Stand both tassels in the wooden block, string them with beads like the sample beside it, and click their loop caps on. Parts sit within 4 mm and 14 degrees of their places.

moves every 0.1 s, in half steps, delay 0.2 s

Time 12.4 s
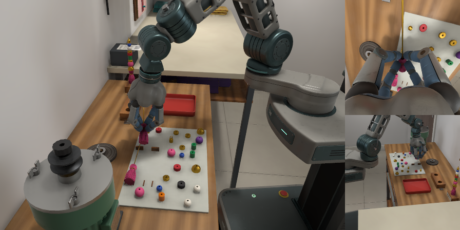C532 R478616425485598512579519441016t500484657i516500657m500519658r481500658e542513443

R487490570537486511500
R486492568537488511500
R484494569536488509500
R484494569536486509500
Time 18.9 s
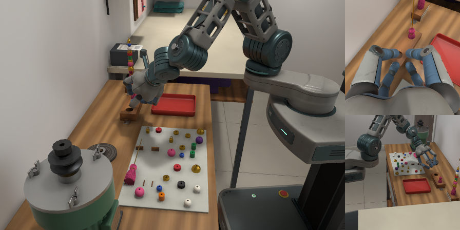C532 R469614461461572558581556485029t500476658i524500658m500524657r476500657e537518436

R499494432464514491500
R501494431466514490500
R501494433466514490500e503498518
R501496433464514491500
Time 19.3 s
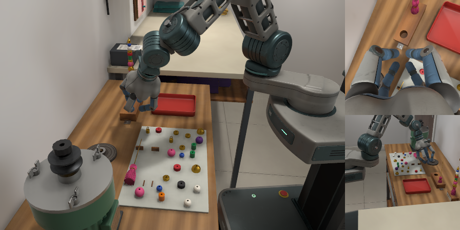C532 R470613446472587541582544464029t500476658i524500658m500524657r476500657e539514438

R500496435464514491500
R499498434464514491500
R501498431464512491500
R502498435464514491500
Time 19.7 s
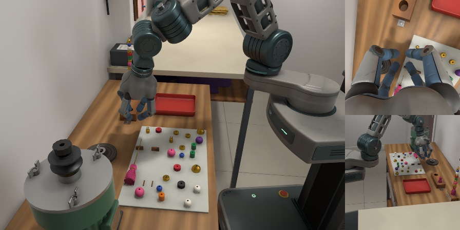C532 R470612431481596521580527447029t500476658i524500658m500524657r476500657e539514441

R500498435463514489500
R499498434463514489500
R501498433464514491500
R501500433464514491500
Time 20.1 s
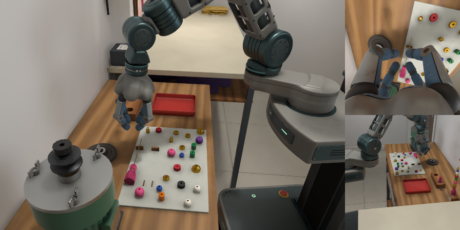C532 R471611416489599498576507435029t500476658i524500658m500524657r476500657e537514444

R501502433463514489500
R501502431463514489500
R501500433469512493500
R501500433479508495500
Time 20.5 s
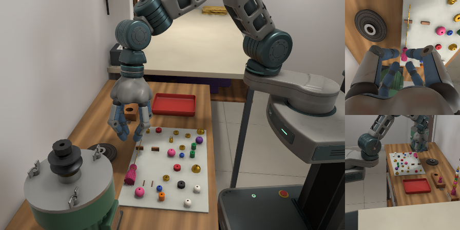C532 R471611402495597475569485429029t500476658i524500658m500524657r476500657e533516445

R501500448
R500502474
R500502496497500499500
R501500502
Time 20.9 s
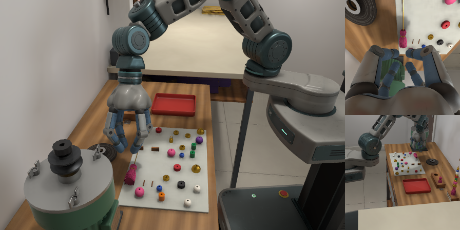C532 R472611389497593463565474428029t500476658i524500658m500524657r476500657e530519443

hold
R501506502
R501536514
R503566525
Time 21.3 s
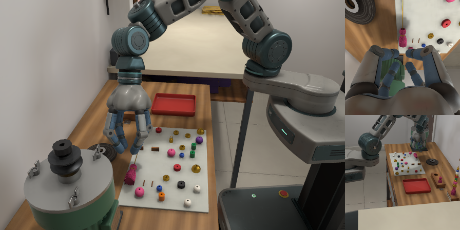C532 R472611389497593462565473429029t500476658i524500658m500524657r476500657e529519443

R504578526
R504570520
R501552514
R500536511
